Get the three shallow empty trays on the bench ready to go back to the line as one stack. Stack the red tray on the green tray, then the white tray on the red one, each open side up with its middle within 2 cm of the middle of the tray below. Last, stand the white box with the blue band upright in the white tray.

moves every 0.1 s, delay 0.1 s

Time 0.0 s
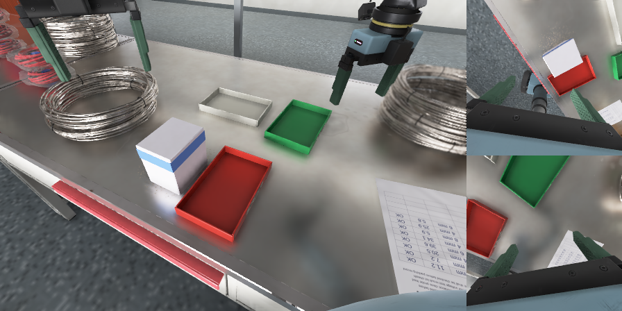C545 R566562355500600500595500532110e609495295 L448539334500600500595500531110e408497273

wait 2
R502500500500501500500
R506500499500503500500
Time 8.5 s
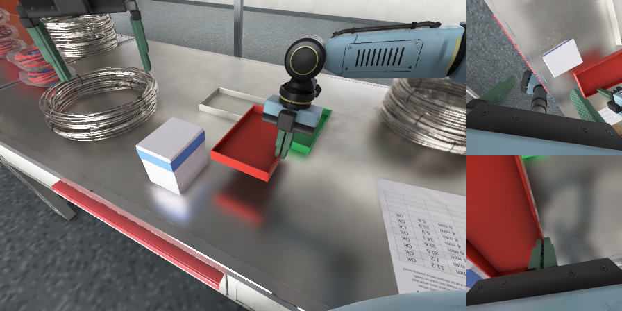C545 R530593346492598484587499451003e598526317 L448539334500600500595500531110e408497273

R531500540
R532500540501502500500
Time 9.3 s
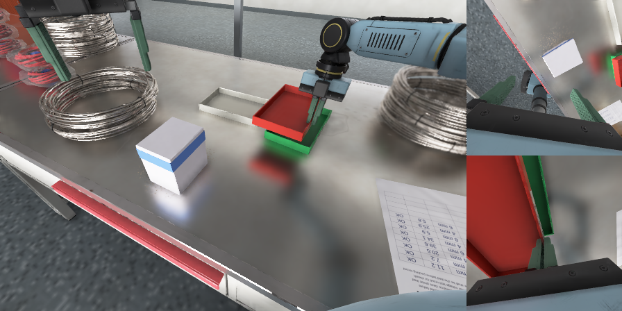C545 R555594377490598484585500448003e595529319 L448539334500600500595500531110e408497273

R514508520
R509510513
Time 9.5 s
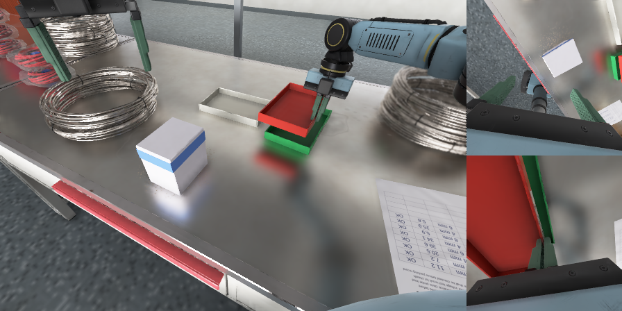C545 R560596383490598484585500447003e590531322 L448539334500600500595500531110e408497273

R504509507
R501506503
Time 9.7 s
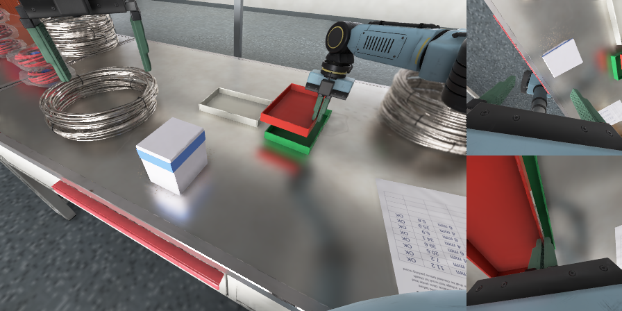C545 R561598385491598484585500447003e588532322 L448539334500600500595500531110e408497273

R500502502
R500501501501501500500
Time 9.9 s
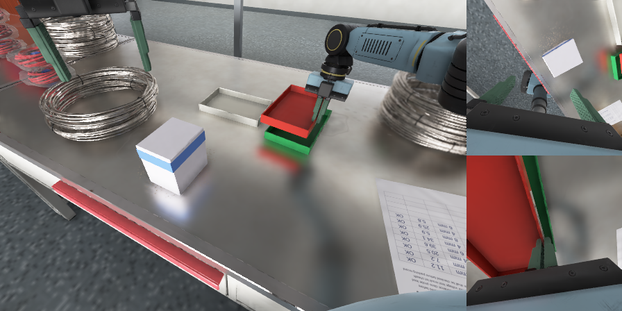C545 R561599385491598485585500447003e587533323 L448539334500600500595500531110e408497273

hold
hold
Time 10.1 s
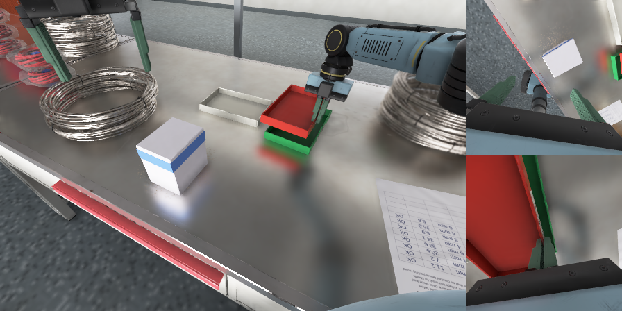C545 R561599385491598485584500446003e588533323 L448539334500600500595500531110e408497273

hold
R501500499
R502501498
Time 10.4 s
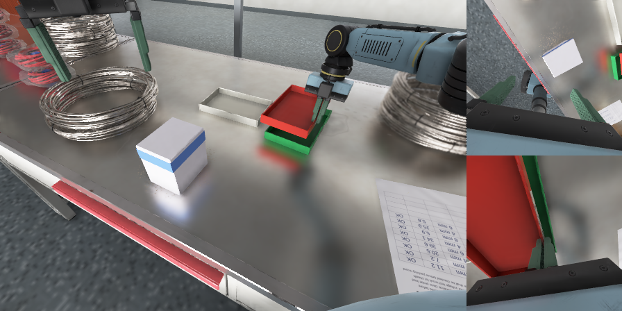C545 R561599385491598485584500446003e588533323 L448539334500600500595500531110e408497273

R504503497
R505505496500499501500
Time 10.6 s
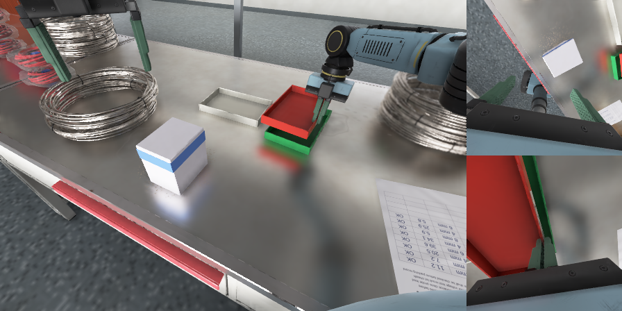C545 R562599385491599485584500446003e589533322 L448539334500600500595500531110e408497273

R506507495
R506508495
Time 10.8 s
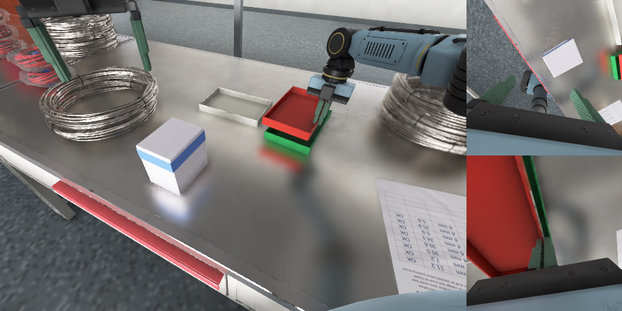C545 R563601384491598485585500447003e590533322 L448539334500600500595500531110e408497273

R505509496500500500500
R503508498
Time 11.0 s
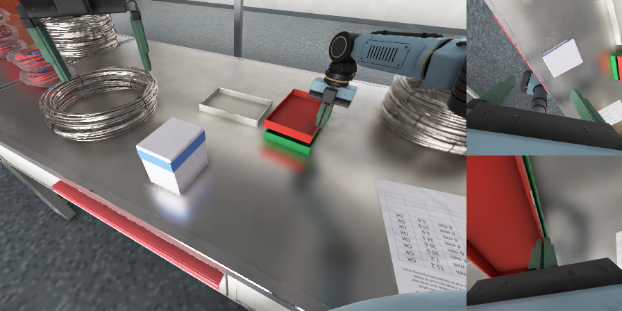C545 R564603383490598485585500447003e592535321 L448539334500600500595500531110e408497273

R501506500
R500504500
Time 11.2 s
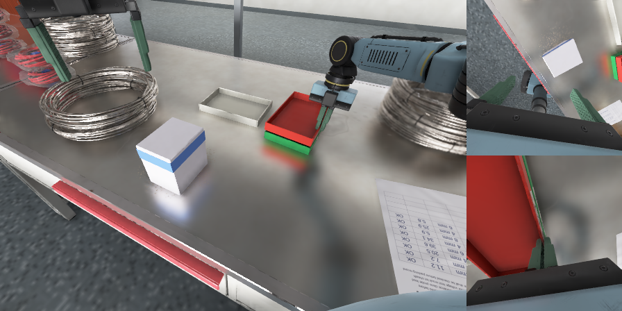C545 R565605382490598485585500447003e592535321 L448539334500600500595500531110e408497273

R500502500
R500501500500500500527
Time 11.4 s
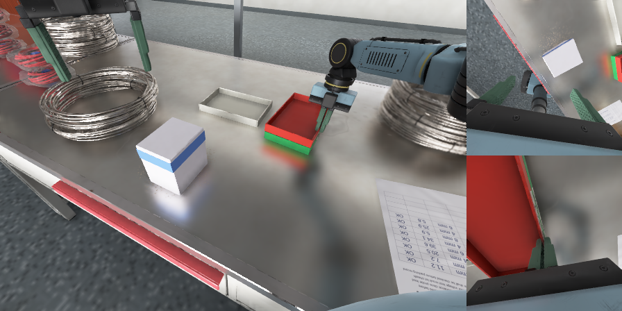C545 R565606382491598485585500447003e592536321 L448539334500600500595500531110e408497273

hold
hold
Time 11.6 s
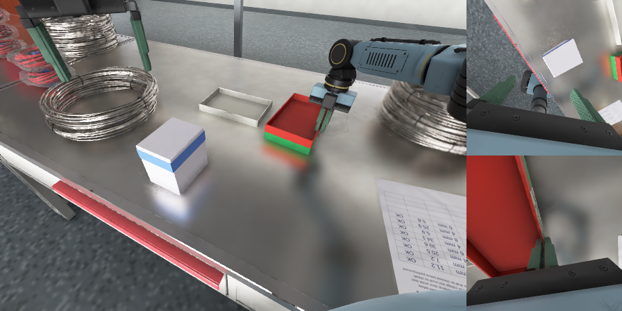C545 R565606382491598484585500447018e592536321 L448539334500600500595500531110e408497273

hold
hold
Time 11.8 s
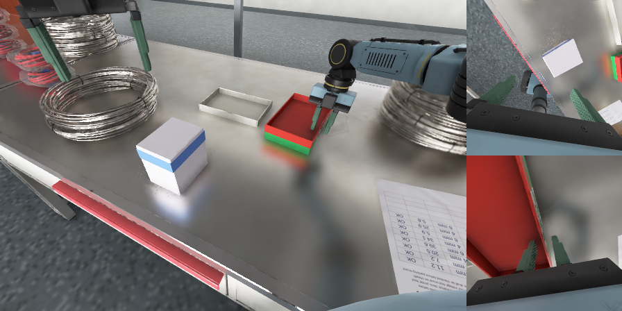C545 R565606382491598484585500447030e592536321 L448539334500600500595500531110e408497273

hold
R500495500
R500488500
